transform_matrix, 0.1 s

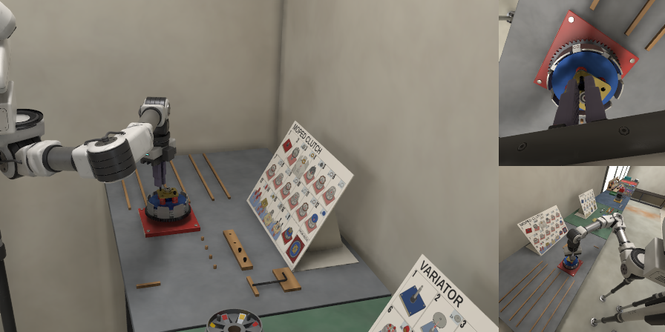R 607 46 127, 1 1 -100, 72 70 1, 9. Base. Camera 347 -1602 903, 28 87 -40, 95 -30 3
matrix: -0.696 0.718 0.011 0.607 0.718 0.696 0.009 0.046 -0.001 0.014 -1.000 0.127; gripper: 0.009
base: 0.000 0.000 0.000

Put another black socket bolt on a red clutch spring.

matrix: -0.696 0.717 0.013 0.607 0.718 0.696 0.013 0.046 0.000 0.019 -1.000 0.125; gripper: 0.007
